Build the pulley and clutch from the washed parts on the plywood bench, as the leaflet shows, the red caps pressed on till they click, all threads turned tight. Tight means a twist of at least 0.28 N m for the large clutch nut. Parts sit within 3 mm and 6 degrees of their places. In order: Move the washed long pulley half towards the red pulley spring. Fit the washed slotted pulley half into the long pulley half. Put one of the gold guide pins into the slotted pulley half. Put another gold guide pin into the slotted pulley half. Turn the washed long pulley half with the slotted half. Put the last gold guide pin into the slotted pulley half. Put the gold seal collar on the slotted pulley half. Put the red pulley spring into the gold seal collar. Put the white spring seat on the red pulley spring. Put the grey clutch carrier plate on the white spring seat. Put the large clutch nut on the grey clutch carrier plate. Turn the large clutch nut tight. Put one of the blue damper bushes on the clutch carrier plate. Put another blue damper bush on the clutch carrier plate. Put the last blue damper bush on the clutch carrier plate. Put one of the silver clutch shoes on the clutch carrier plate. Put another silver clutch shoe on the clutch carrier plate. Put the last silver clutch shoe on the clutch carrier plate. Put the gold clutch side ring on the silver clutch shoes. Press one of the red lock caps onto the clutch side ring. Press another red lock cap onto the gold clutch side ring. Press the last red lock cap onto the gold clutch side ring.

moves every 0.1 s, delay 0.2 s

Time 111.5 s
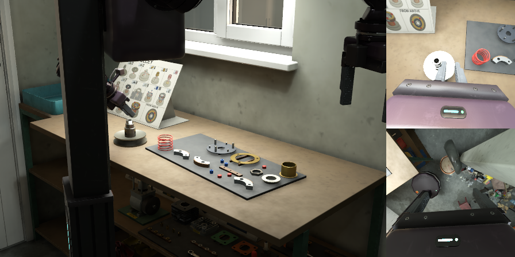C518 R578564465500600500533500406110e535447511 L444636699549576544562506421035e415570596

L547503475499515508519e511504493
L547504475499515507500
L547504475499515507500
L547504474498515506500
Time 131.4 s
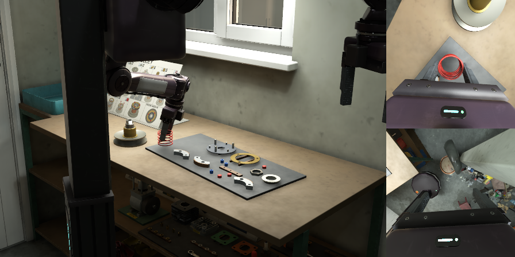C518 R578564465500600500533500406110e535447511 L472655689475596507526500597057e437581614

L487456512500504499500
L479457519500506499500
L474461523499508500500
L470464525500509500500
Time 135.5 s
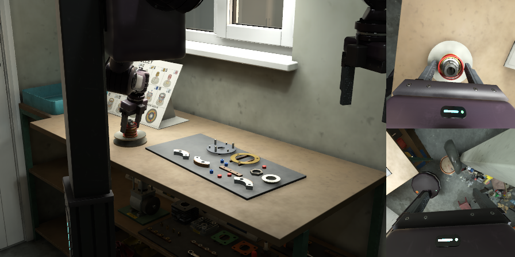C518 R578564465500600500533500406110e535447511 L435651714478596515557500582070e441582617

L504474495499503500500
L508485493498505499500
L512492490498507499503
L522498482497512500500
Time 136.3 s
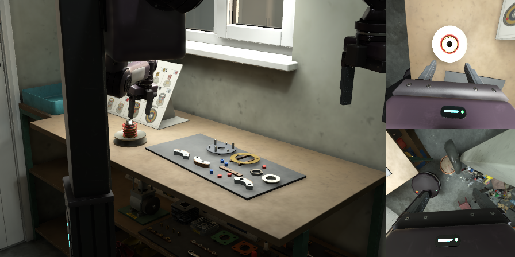C518 R578564465500600500533500406110e535447511 L450639702484598514578504562076e438581606

L542505467495523499500
L542505467495523499500
L541505467496523499500
L542505467497523499500
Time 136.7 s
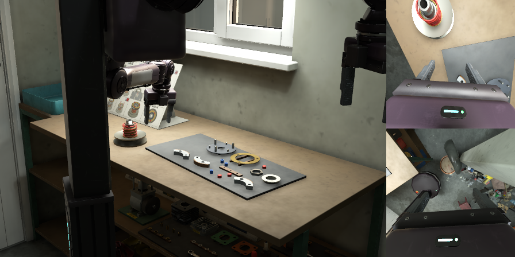C518 R578564464500600500533500406110e535447511 L469641687489599512595507530077e435580599

L542504468497524498500
L542504468497524498500
L542504467497523498500
L541505467497523498500
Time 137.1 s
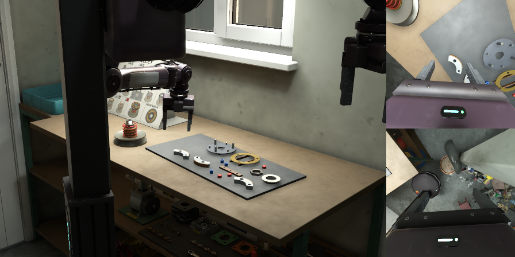C518 R578564464500600500533500406110e535447511 L488643672495599511600506494077e432578599

L542505467498523498500
L542504468498524498500
L542504468498524498500
L542504467499523497500
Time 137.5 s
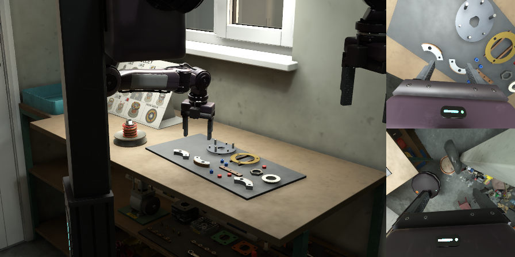C518 R578564464500600500533500406110e535447511 L507645657500600508591503459077e432579603

L542504467500523497500
L542504467500524497500
L542503467500523497500
L542503468500523497500
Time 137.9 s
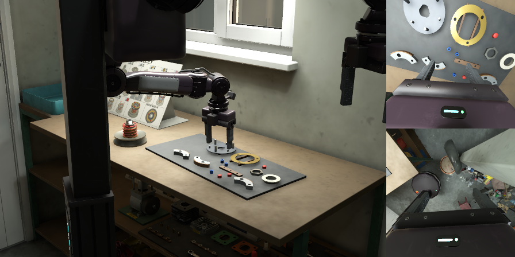C518 R578564464500600500533500406110e535447511 L526647642506600507571500429077e437581611

L542504468500524497500
L542504467501524497500e532503515
L541503467501523497500
L539505469501522497500
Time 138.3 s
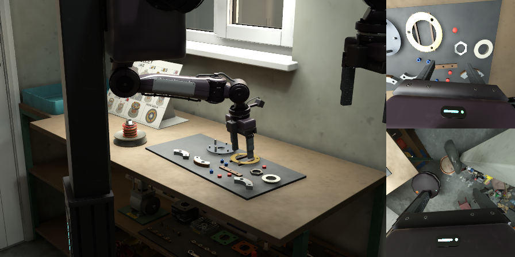C518 R578564464500600500533500406110e535447511 L545649627512599505541499409077e449583617

L537507471501520497500
L526510479501515498500
L514513488500509498500
L505513495
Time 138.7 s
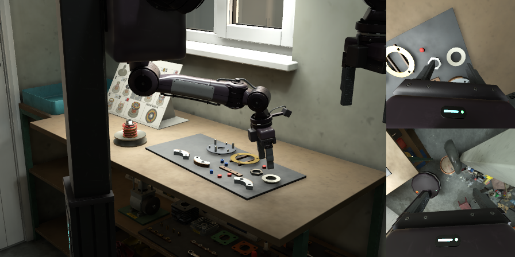C518 R578564464500600500533500406110e535447511 L561653615516599503513501401077e463582620

L501510499499501499500
L500506500
L499504500500500500500
hold
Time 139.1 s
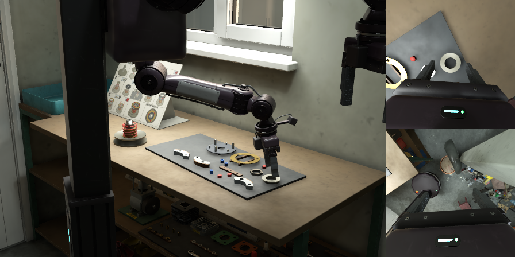C518 R578564464500600500533500406110e535447511 L563658614517598501509500400077e466582620

hold
hold
hold
hold
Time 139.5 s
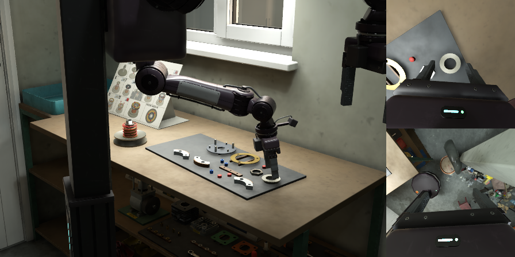C518 R578564464500600500533500406110e535447511 L563658614517598502509500400077e466582621

L499500501
L499505501
L498513500
L498515500
L499509500
L499503500
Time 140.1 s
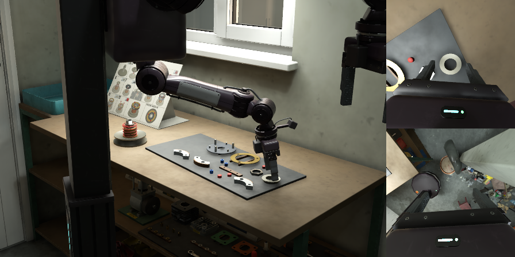C518 R578564464500600500533500406110e535447511 L562662614517599502509500400077e467581621

hold
hold
L499499501500500500460
L499500501500500500460
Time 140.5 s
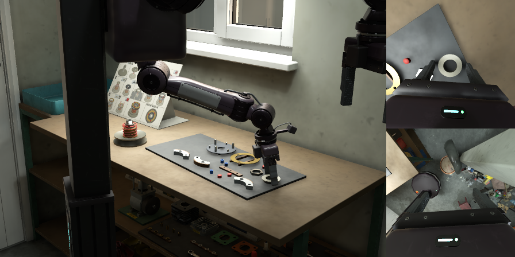C518 R578564464500600500533500406110e535447511 L562664614517598502509500400077e467581621

L499500501500500500460
hold
hold
L499499500500500499460
L499499500500500499460
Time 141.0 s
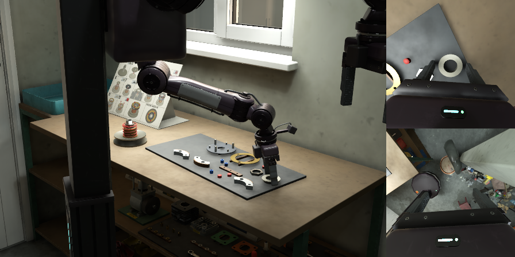C518 R578564464500600500533500406110e535447511 L562664614517599502509500400063e467581621

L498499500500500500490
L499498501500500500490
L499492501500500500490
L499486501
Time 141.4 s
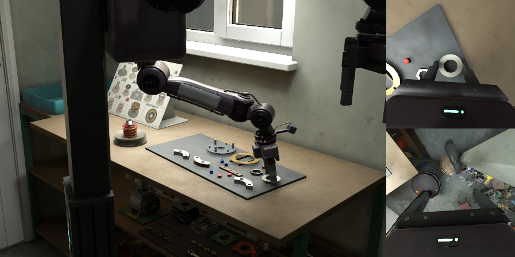C518 R578564464500600500533500406110e535447511 L562664614517598502509500400059e467581621

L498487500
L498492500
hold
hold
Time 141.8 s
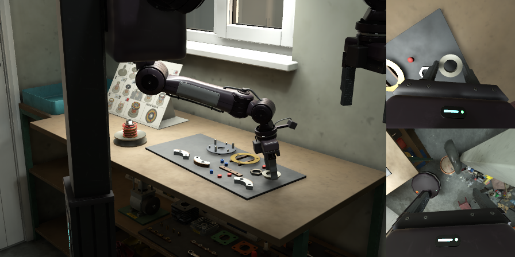C518 R578564464500600500533500406110e535447511 L562659614518598502509500400059e466582621

hold
hold
hold
hold
hold
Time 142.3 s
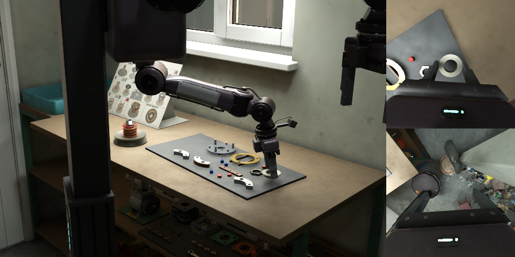C518 R578564464500600500533500406110e535447511 L562659614517598502509500400059e466582621

hold
L498499501
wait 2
L499499501
hold
L499497501
L497487503500499500500
L495478506500497500500
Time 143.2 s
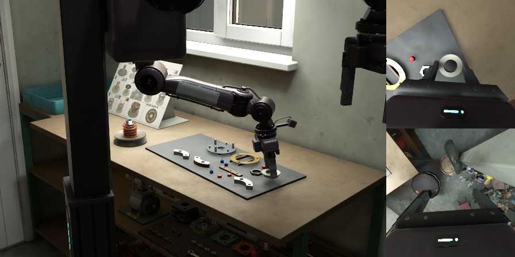C518 R578564464500600500533500406110e535447511 L562659614517598502509500400059e465582621

L492481510499495500500
L488488514499492500500
L481492525499486500500
L474494536499480501500
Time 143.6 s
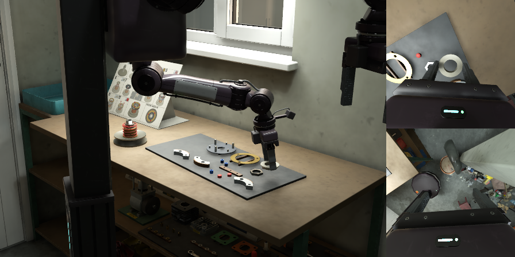C518 R578564464500600500533500406110e535447511 L560652617517598502515499401059e460582620

L469494541499477501500
L467494541499477500500
L466494540499477500500
L466494539499477501500
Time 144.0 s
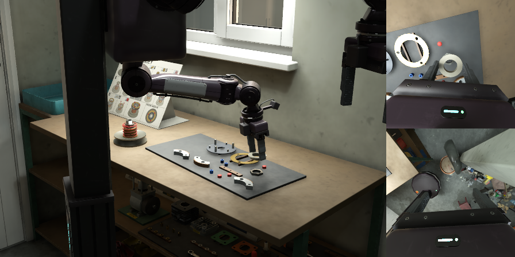C518 R578564464500600500533500406110e535447511 L549649632515599505544498410059e450583617

L465494539500477501500
L463495539500478501500
L462495537499478501500
L462494536499478501500
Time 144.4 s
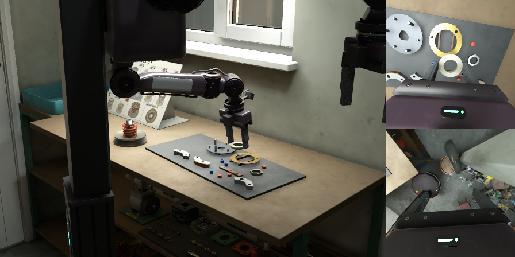C518 R578564464500600500533500406110e535447511 L534646650512599509572497431059e442582612

L461494535500478501500
L460495534500478501500
L459495534500478501500
L459494533500479501500
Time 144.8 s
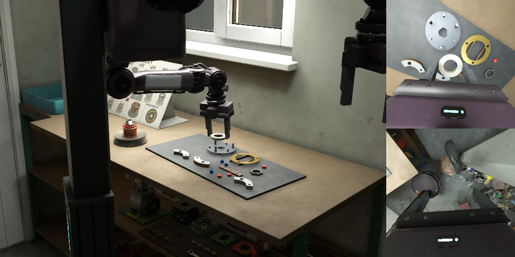C518 R578564464500600500533500406110e535447511 L517644666508599511591498459059e440582606

L458494531500479502500
L457494530500479502500
L456494530501479501500
L455495529501478501500
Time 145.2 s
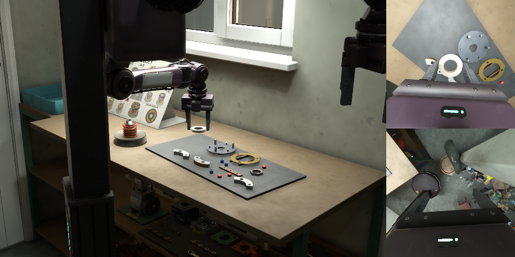C518 R578564464500600500533500406110e535447511 L499642680502599512600499491059e441582603

L455495528500478501500
L455494527500479501500
L454494525501479501500
L453494524502478501500
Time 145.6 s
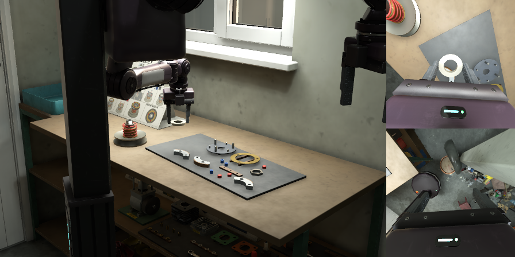C518 R578564464500600500533500406110e535447511 L480640693497599512597500524059e444582604

L452494523501478501500
L452495522501478501500
L452494521502478501500
L452495519502479501500
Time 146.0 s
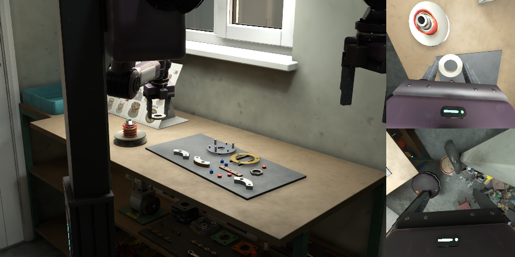C518 R578564465500600500533500406110e535447511 L459637703492599511584501554059e446583609

L457498517501481501500
L465502514501484501500
L477506509501490501500
L487509504501495501500
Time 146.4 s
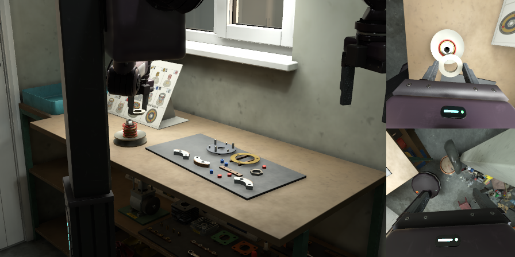C518 R578564465500600500533500406110e535447511 L440636712487599510563500577059e445582617

L494510501
L497509500500499500500
L499506499
L499503500
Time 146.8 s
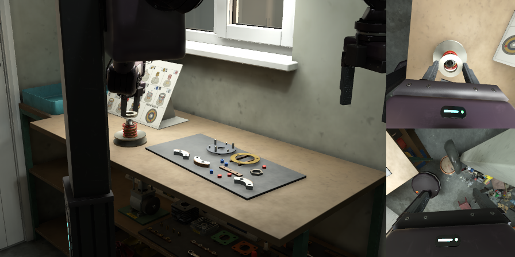C518 R578564465500600500533500406110e535447511 L435640714486598510557500582059e445582618

L499502500
hold
L500500499
hold
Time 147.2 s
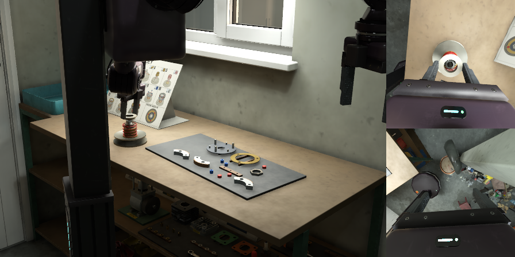C518 R578564465500600500533500406110e535447511 L435642714486599510557500582059e445582619

hold
hold
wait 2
L500500498
hold
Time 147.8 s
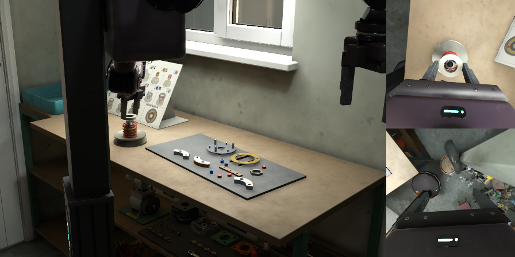C518 R578564465500600500533500406110e535447511 L435642714486599510557500582059e445582619

L499499499
hold
hold
L499508500
L500516500
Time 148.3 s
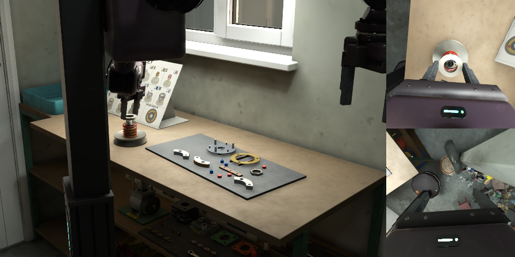C518 R578564465500600500533500406110e535447511 L435642713486599510557500582059e445582618

L500515499
L499509499
L499504499
L499503499
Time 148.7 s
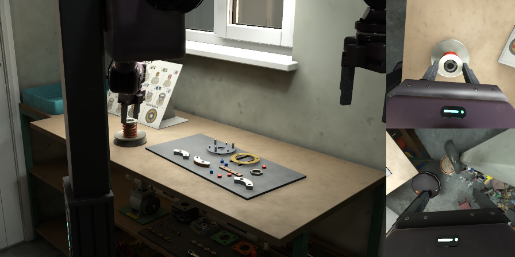C518 R578564465500600500533500406110e535447511 L435647714486599510557500582059e446582619

hold
hold
L500499500
hold
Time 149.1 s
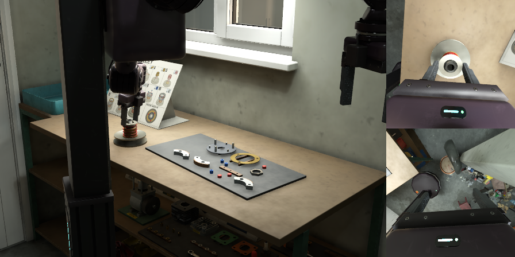C518 R578564465500600500533500406110e535447511 L435649714486599510557500582059e446582619

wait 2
L499501499e496499499
L499503499500500500513
L499503500
hold
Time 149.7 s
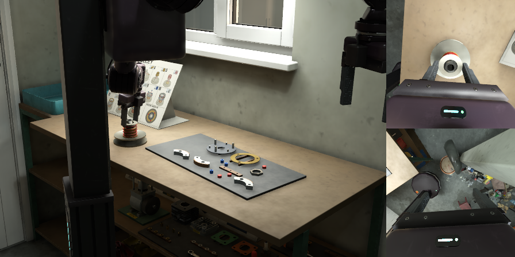C518 R578564465500600500533500406110e535447511 L435649713486598509557501582059e445582619

hold
hold
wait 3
L501481499
L502466498500502500505
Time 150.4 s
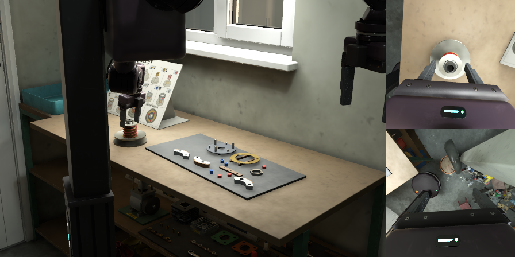C518 R578564465500600500533500406110e535447511 L435650714486599510557500582072e445582619

L505471497500504500500
L508485495499506500515
L516494494498510500500
L524499492497516499530
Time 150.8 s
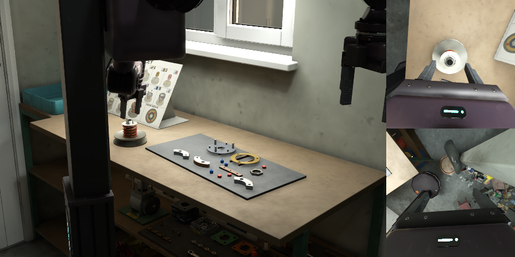C518 R578564465500600500533500406110e535447511 L437639713486599510561500580072e444582617

L536502488497524499500
L546504484496530499509
L550504482496532500500
L551505482496533499500
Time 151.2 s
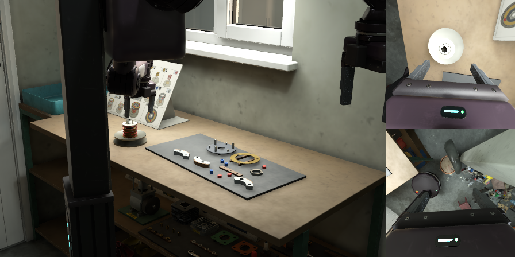C518 R578564465500600500533500406110e535447511 L450639709490599509581503558109e446583613

L550505483497533499500
L551505483497533498500
L550505483497533498500
L551505483498532498500
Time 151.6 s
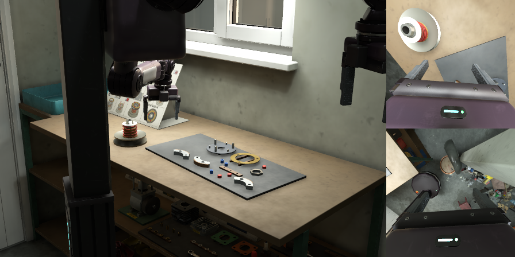C518 R578564465500600500533500406110e535447511 L473641701494599508599505511110e448583611

L550505483499532498500
L551505483499533498500
L550504483499533498500
L550504483500533498500
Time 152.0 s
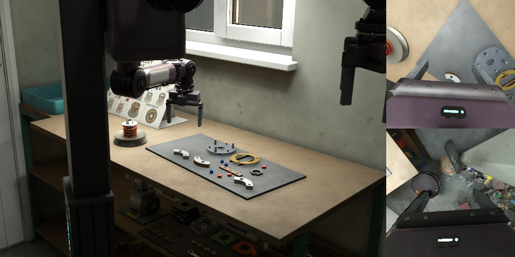C518 R578564465500600500533500406110e535447511 L496644693500600507592502462110e451583613

L548506484501531498500
L544509485500528498500
L531511490500521498500
L518514494500512499500
